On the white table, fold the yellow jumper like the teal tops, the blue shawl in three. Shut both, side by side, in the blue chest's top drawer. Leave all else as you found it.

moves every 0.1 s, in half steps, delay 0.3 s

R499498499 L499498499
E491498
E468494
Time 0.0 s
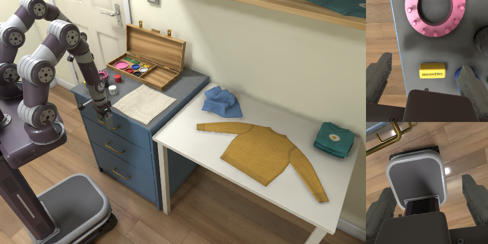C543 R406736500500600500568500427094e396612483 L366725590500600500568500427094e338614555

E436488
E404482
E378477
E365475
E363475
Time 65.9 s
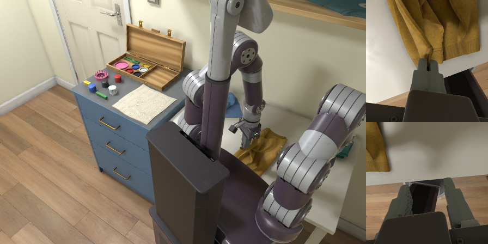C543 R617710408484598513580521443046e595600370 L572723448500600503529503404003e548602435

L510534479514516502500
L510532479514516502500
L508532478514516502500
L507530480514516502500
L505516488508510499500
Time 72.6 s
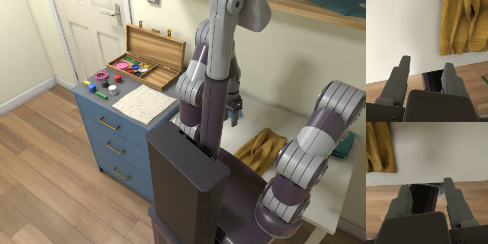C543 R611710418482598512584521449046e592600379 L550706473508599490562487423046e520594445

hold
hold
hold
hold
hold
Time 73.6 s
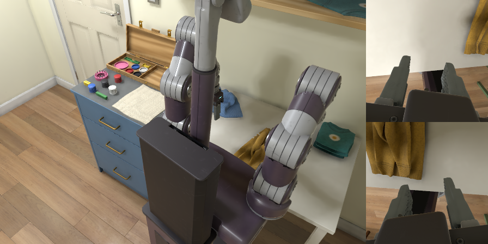C543 R602710431482598510588521457046e587600389 L537706480510599490569486429046e511594449

R523504527506474495500 L551508514506534495500
R523504527506472495500 L551508514505534493500
R521504524508472493500 L551508514505534493500
R521504524506474492500 L550506512505536493500
R522502526506474492500 L550506512505536493500
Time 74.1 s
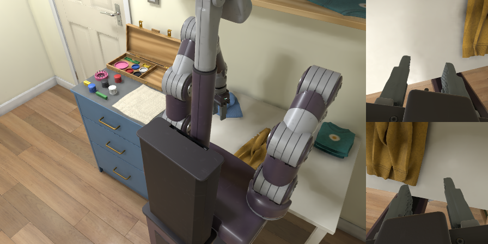C543 R607711436483598511595519475046e590602393 L547708482511599491549487414046e516596453

R522502526508474493500 L550508512506534492500
R521502524508474493500 L550508512506534492500
R519504526508474493500 L550506512505534493500
R519504526508474493500 L550506512505534493500
R522504526506474495500 L551506514506534492500
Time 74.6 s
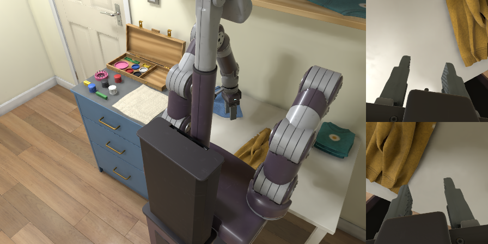C543 R614713443487598513599513501046e593605398 L562711486513599492518490402046e524600458

R522502526506474495500 L551506514508534493500
R522502526508474493500 L551506514508536493500
R521504524508472493500 L550506512505536493500
R519504526508472493500 L550506512505534493503
R521504527506474492500 L551506514506534492500
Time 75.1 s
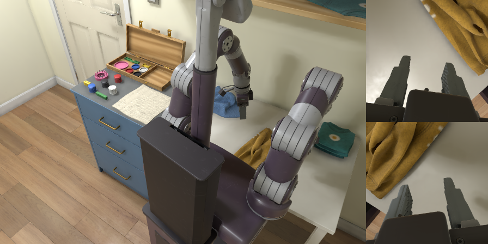C543 R620714451488598515596507527046e597609402 L576713490516598492484495401046e532605461

R520506530506474492500 L551510514506534492500
R516524549505472496500 L557528517503530495500
R512544569503472500500 L562546523502524499500
R513554579502472499500 L565554526502524499500
R512556582502470499500 L565556526500524497500
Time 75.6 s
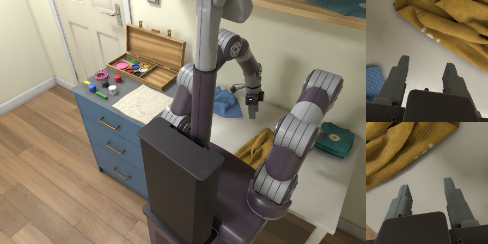C543 R625717460489598517585500552046e601615408 L591717494518598490454500411049e541614466

R509556582502470499500 L565556523500524497500
R509550574503472500500 L561550522502522499500
R504530544503484500500 L536530514502512499500
R500510513 L511510504
hold
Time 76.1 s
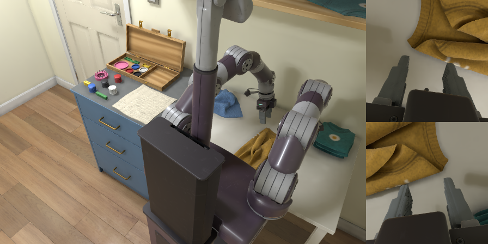C543 R629733482484598513568501574046e607637425 L609732500515598486435499424049e555635474

R497496497502500499500
hold
hold
R501500502
R498498501 L500498500
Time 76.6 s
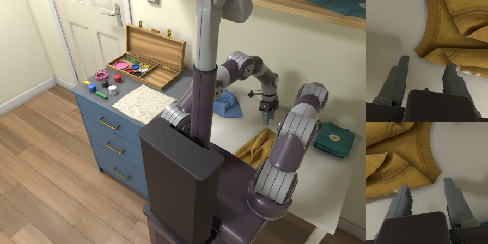C543 R629734484484598514566500575046e608639427 L610734501515598486434500425049e556637474

hold
R499498498
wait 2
R498532507497500503500 L506532495497502503500
R495562512495500504500 L512562492495502504500
R496556511495500504500 L510558497497500503500
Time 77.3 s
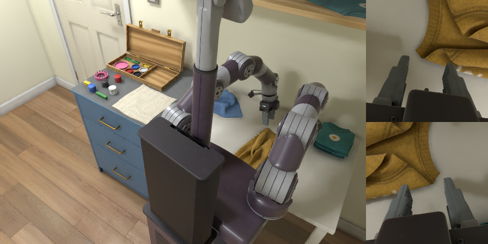C543 R629734485484598514566500575046e608639427 L610734501515598486434500425049e556637474

R498532504 L503534497
R496520498 L497522497
R497516497 L497518497
R499512498 L499510498
hold
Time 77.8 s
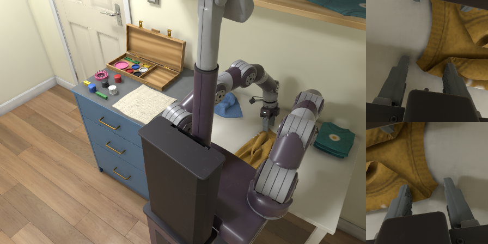C543 R629746487482598511566504575046e609651431 L612746500513598484434497425049e560648476

L499504498
hold
R499506498502500499493 L499502498500500500491
R496506495 L497502497
R495506494502500499490 L496504495500500500485
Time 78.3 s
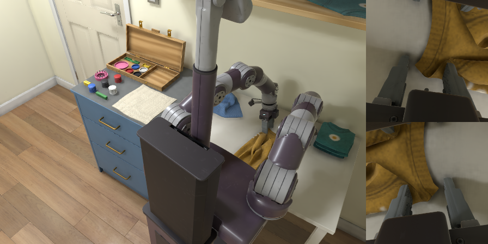C543 R629747487482598510566504575046e610652431 L612747500513598484434497425049e560649476

R495506494500500500490 L495502494
R495508494500500500490 L495502494500500500490
R493506492 L495502491500500500490
R492508491500500500493 L495502491500500500490
R492508491 L493502492
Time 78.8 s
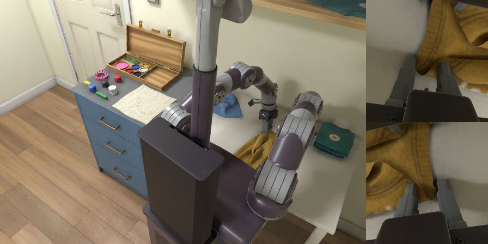C543 R628747486482598511566504575020e609651431 L611747499513598484434496425022e560649476

R493508492500500500494 L495504494500500500495
R491508489 L493504492
R491508489 L493504492
R491508489 L492502491500500500495
R492508491 L492502491
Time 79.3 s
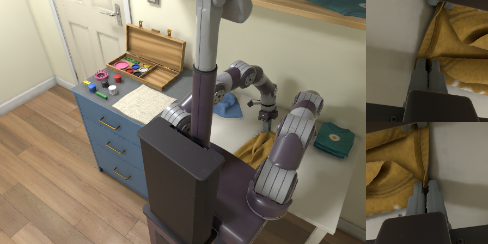C543 R627747485483598511566503575007e608649430 L610747498514598484434497425006e559647475

hold
hold
R495508494
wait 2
R491490487503500500500 L491486492502500499500
R486474481506500498500 L485470486505500496500
R485462479508500493495 L483458483509500495500
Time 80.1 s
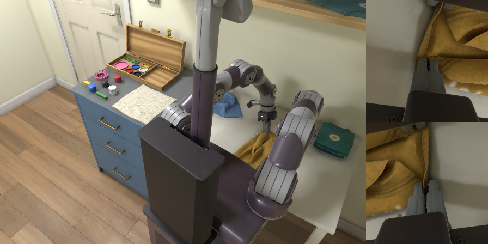C543 R626747484483598511566503575007e608648430 L610747497514598484434497425002e559646475

R484458482508500493500 L483456483509500495500
R486458483506500495500 L484456485506500495500
R488462484505498496500 L488462486505500496500
R492476488503498497500 L492478491503500497500
L496492495
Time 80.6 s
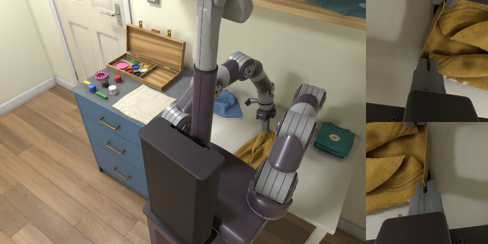C543 R623739480487598517566496575003e604635424 L606739494518598490434504425002e554632470

hold
hold
hold
hold
R497496497 L497496497
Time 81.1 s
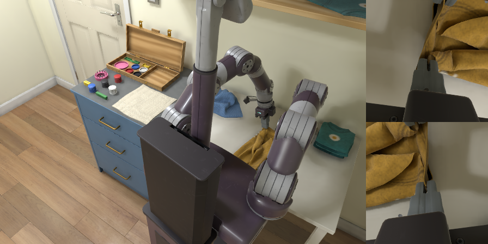C543 R622735478488598519566493575003e603632422 L605735493520598491434507425002e553629469

R497496497
hold
hold
R490484488500500497500 L490484488503500497500
R479470476503500495500 L479470476505500496500
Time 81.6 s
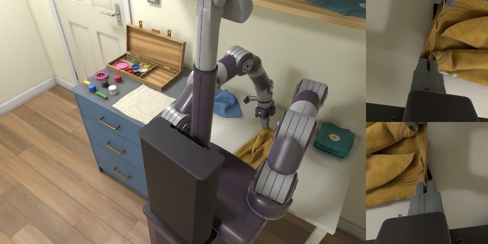C543 R622735478488597519566493575003e603631422 L605734492520598491434507425002e553629469

R475464471506500495500 L475462471505500496500
R475464471505500496500 L477464473505500496500
R478466474503500497500 L478468474503500497500
R478468474503500497500 L478468474504502499500
R479472476505500496500 L478472474506502498500
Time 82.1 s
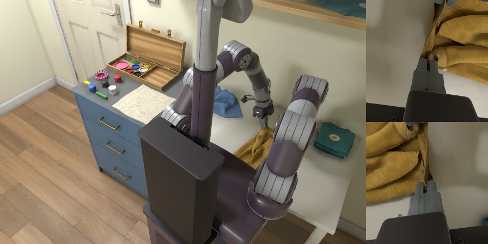C543 R617728473492597523566488575003e598622416 L600728487524597495435512425002e548620464

R479478476505500496500 L479476476505500496500
R479480476503500497500 L479480476505500496500
R479482476503498497500 L478482477505500496500
R478482477505498496500 L478482477503500497500
R479482479505500496500 L480482477503500497500
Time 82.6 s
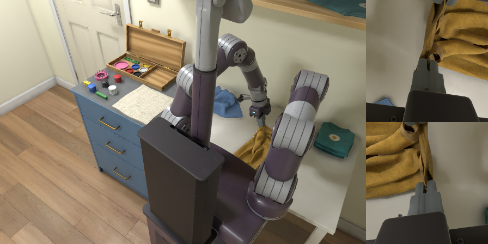C543 R611721466495596526565483574003e592614409 L594721481527596499435518426002e541611457

R488488486 L488488486
hold
L499500498
hold
L499498498
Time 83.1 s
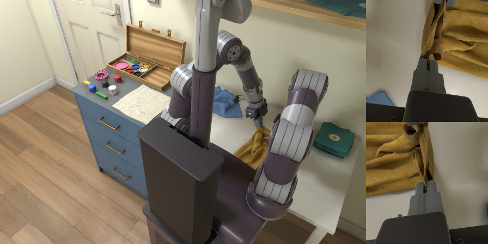C543 R607718462498596529565479574003e589610404 L590717477529596501435521427002e537607453

B496500500
B485500500
B470500501
B458500501
B454500501
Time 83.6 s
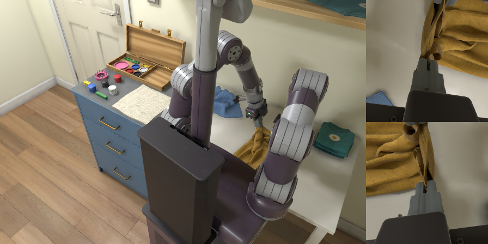C543 R605718460497596528565480574003e587610402 L588718474528596501435520426002e535607451

R497498497502500499500 B458500501
B471500501
B488500500
hold
hold
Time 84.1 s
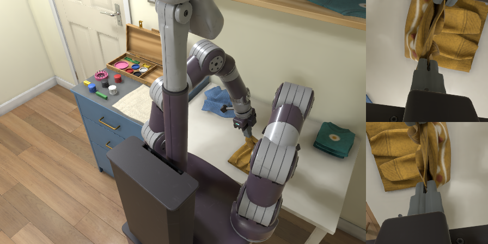C543 R590717443498595530564478574003e573610386 L573717458529596502436521426002e521607436

hold
R495494494
hold
hold
hold
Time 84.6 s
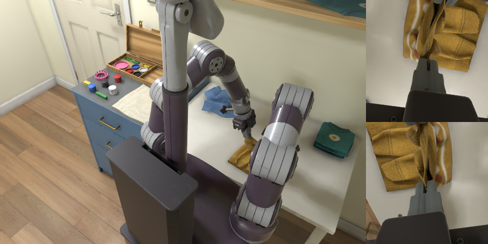C543 R591718444498596529564479574003e573610386 L574717459529596501435520426002e521607435

hold
hold
hold
hold
hold
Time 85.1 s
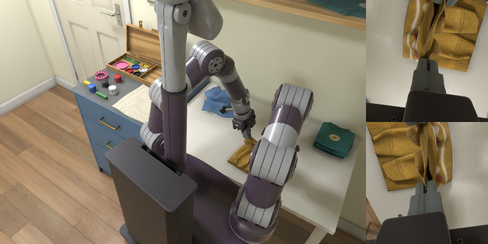C543 R591718444498596529564479574003e573610386 L574717459529596501435520426002e521607435

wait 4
R492510494505500493500 L492510494507500496500
R484520487510502487500 L482520489515498493500
R479522484513502484500 L480524486518498490500
R479522484513502484500 L478524487518498490500
R481524484511502485500 L478524487519498492500
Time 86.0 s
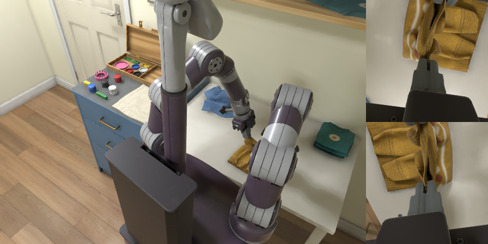C543 R590720444501595531564476573003e571611385 L573719458530595505436524427002e520608434

R483524486511500485500 L480524488518500493500
R487522488514500488500 L485524489515500490500
R491522487517498489500e480546452 L490524488511502485500e487524488
R492522488518498490500e488532474 L491522487510504484500e515506505
R492522491518496493500e495522497 L497526481509506479500e528508511
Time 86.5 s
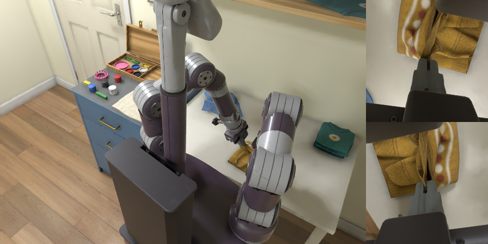C543 R585726440514590541560459569003e564617379 L568726455539590520440541432002e510618425

R492524491518496493500e499518508 L496526483510504481500e525518508
R491522489518496493500e501516517 L491524489511502485500e525522508
R490522488516496491500e503520521 L491524489511504485500e525528510
R492520491516498491500e501522523 L492522491511504485500e519530507
R496512493e502516514 L494512492507502489500e510520502
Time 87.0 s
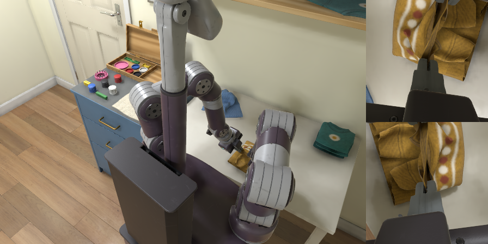C543 R583733437520581555554444562003e563624378 L566733453552581528445556438002e516621427

R497502497504500499500e503504503 L497502497
Re502500499
hold
hold
hold
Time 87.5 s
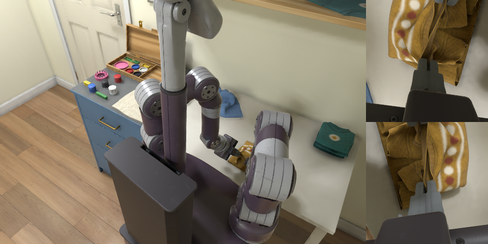C543 R582736436523574563551436557003e563627380 L565736451560574531450564443002e518626428

R502500499
R503500500
R501500502
hold
hold
hold
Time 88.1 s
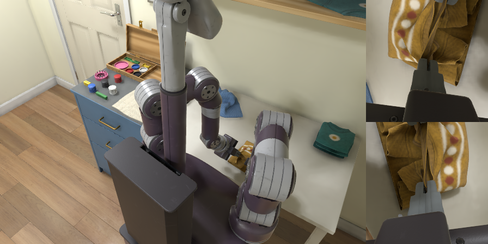C543 R582737436523574563551436557003e564627381 L565736451560574531450564442002e518626428

R496504495 L495506497
R494510490e502506514 L491512492e502506499
R494514490e503508519 L492512491e507512499
R492512491500500500510e501508517 L492512491500500500510e504506499
R495506494500500500507e498502507 L493508495500500500508e504508499
R496502495500500500507 L497500497502500499508
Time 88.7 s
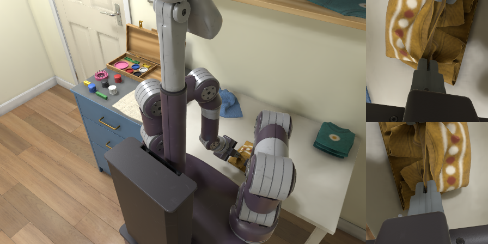C543 R582738435523574563551436557003e564629383 L564738450560574531450564442002e519627428

R497500497 L497498497
R497498497 L497498497500500500500
R494494492 L494496492
R490492488 L490492488
R488490486 L488490486
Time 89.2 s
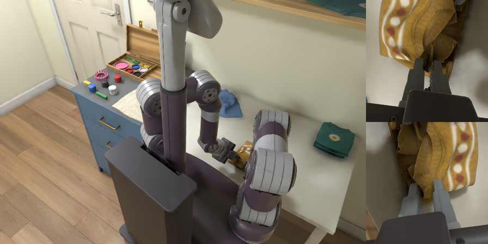C543 R581740434523574563551436557020e564629384 L563740449560574531450565443020e519628427

R491490487 L488490486
R490492485500500500503 L488492486
R490490488500498500504 L488490489500500500504
R495478488498498501500 L489478493498500501500
R499466490497500503500 L492466499497500503500
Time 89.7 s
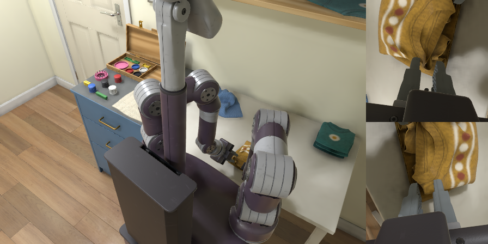C543 R578738431523574563551436557020e562627382 L560738446560574531450565443020e518626425

R503462492497500503500 L491462502497500503500
R503466492497500503500 L491466502497500503500
R502480496 L496480501
R502492499498500501503
L500498500
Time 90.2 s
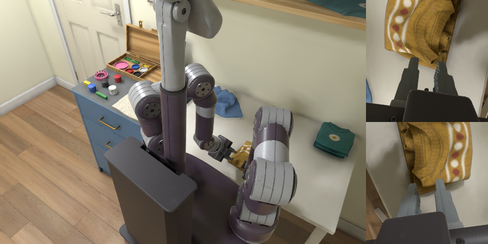C543 R578730428521576562551438559024e561619376 L557730445559576530449563441024e512618424

hold
hold
R498498501502500499503
hold
hold
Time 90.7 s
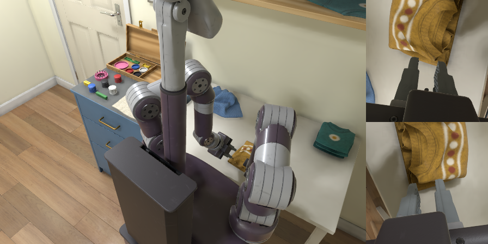C543 R578729427521577561552439559024e561618375 L557729445558576529448562441024e511617423

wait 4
L501500502
hold
hold
hold
B501502504
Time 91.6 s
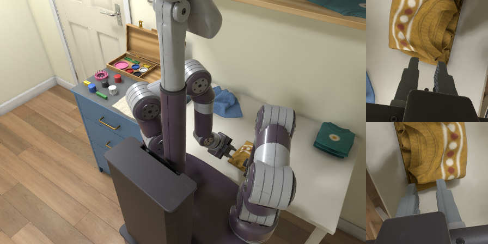C543 R578729428521576561552438559027e561618375 L557729446558576529448562441024e511617424

B506506516
B512513532
L499502506498500501500 B517519547
L499502506 B520524558
B522526564
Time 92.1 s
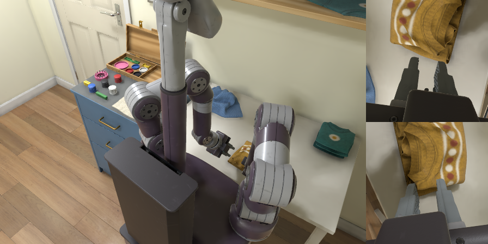C543 R575729434518576563549438561027e560618382 L553729451556576532451562439024e508617427

B523527566
B522526562
B519522554
B515517543
R500498496500500500500 B509511527
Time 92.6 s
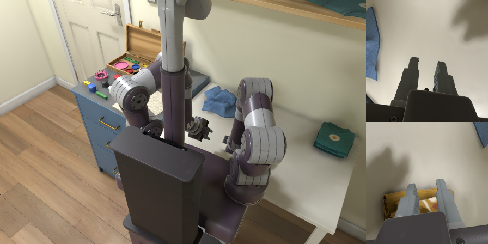C543 R553729466503576565533438571027e552618411 L529729478547577544467561428024e491617443

hold
R502498495
hold
hold
hold
